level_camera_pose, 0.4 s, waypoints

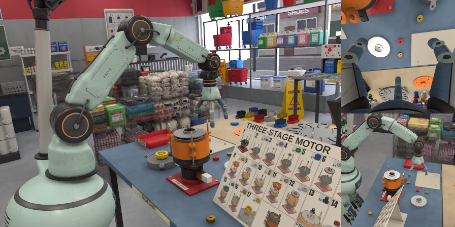R 154 322 1155, 0 100 1, 9 -1 100, 139, tips 0 -78 146, 67 39 146, -67 39 146. Base. Camera 1327, -2 24 97, 100 8 0
R539581539500600501509499600139t500500500i500500500m500500500 B500500500

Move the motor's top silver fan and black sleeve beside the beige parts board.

R529564524499600500551501586140
